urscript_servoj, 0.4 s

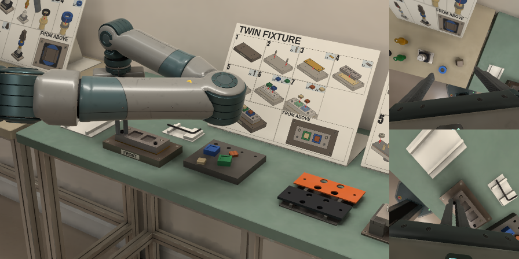R joints 67 74 -55 141 97 -103 49, 377 -361 54, -1 0 -100, 29 -96 -1, 9. L joints 115 11 -90 64 -70 104 -125, 672 37 284, 0 0 -100, 0 -100 0, 128. Torso joints 578. Camera -1098 -820 817, 88 16 -45, 17 -98 -1
servoj([1.1751, 1.2940, -0.9605, 2.4582, 1.6848, -1.7958, 0.8488]) # right
rq_move(238) # right
servoj([1.9997, 0.1868, -1.5771, 1.1101, -1.2208, 1.8185, -2.1758]) # left
rq_move(0) # left
set_torso([0.578])

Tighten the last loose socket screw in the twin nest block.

servoj([1.2027, 1.2996, -0.9946, 2.4627, 1.6790, -1.7837, 1.9441]) # right
rq_move(255) # right
servoj([1.9981, 0.1881, -1.5776, 1.1134, -1.2215, 1.8164, -2.1743]) # left
set_torso([0.580])
